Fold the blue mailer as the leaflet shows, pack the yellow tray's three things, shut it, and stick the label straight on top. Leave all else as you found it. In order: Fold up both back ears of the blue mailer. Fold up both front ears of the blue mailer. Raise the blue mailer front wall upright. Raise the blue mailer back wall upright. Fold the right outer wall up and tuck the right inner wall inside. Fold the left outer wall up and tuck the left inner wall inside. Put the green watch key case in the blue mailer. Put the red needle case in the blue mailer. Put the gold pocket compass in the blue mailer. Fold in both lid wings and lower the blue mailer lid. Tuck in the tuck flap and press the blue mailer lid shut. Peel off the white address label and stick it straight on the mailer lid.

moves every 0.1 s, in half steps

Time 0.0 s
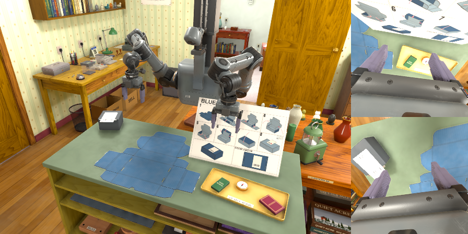C528 R442639558500600500593500463094e440572633 L553642488500600500593500463094e590580553

hold
R500498500 L500498500
R500492500e500492500 L500492500e500492500
R500486500e500484500 L500486500e500484500
R500480500e500478500 L500478500e503478499
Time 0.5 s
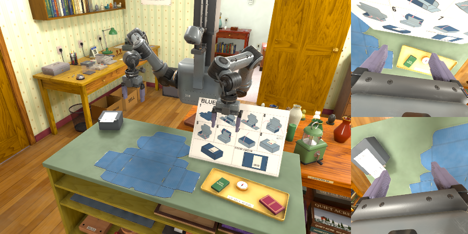C528 R442637558500600500593500463094e440571633 L553640488500600500593500463094e590578553

R500474500e498472499 L500472500e501472498
R500466500e498466499 L500466500e500466500
R500460500e500462500 L500460500e497462501
R500454500e504458500 L500454500e495458502
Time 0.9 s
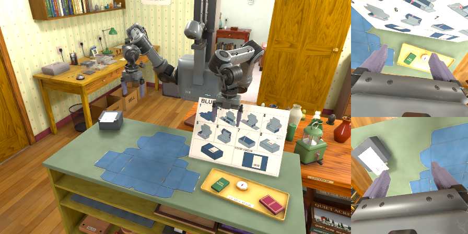C528 R442630558500600500593500463094e440563633 L553632488500600500593500463094e590571554

R500448500e507454499 L500448500e489456503
R500454500e503458499 L500454500e495458502
R500458500e501460498 L500460500e497460501
R500460500e501460498 L500462500e500460500
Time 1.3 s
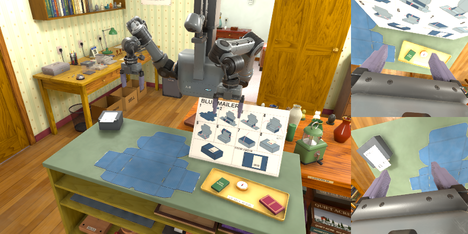C528 R442620558500600500593500463094e441554633 L553622488500600500593500463094e589562554

R500460500e500460500 L498460499e500460500
R500460500e500460500 L500460500e500460500
R500462500e500460500 L500462500e501462498
R500460500e500460500 L500460500e500460500
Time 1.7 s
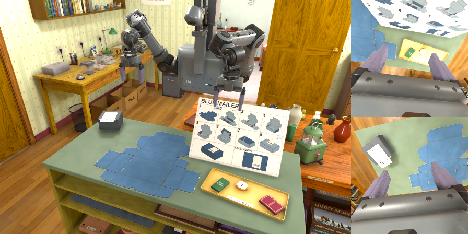C528 R442611558500600500593500463094e441545633 L553613488500600500593500463094e589553554

R500462500e498460499 L501460498e500460500
R500464500e497462501 L500462500e503460499
R500460500e500460500 L500460500e500460500
R500458500e500458500 L500460500e500460500
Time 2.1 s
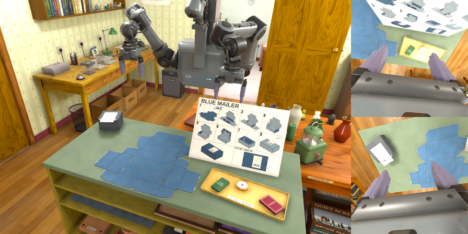C528 R442602558500600500593500463094e441536633 L553604488500600500593500463094e589544554

R500460500e500460500 L500462500e503460499
R500462500e500460500 L500462500e503460499
R500458500e500460500 L500458500e497458501
R500458500e500460500 L500458500e497460501
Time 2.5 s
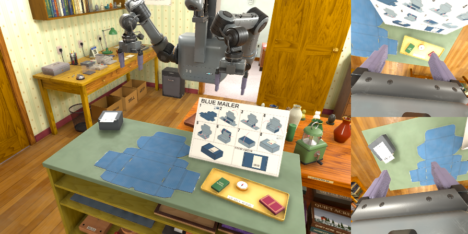C528 R442593558500600500593500463094e441527633 L553596488500600500593500463094e589535554

R500460500e500460500 L500460500e500460500
R500462500e500460500 L500462500e503460499
R500460500e500458500 L500458500e500460500
R500460500e500460500 L500460500e500460500
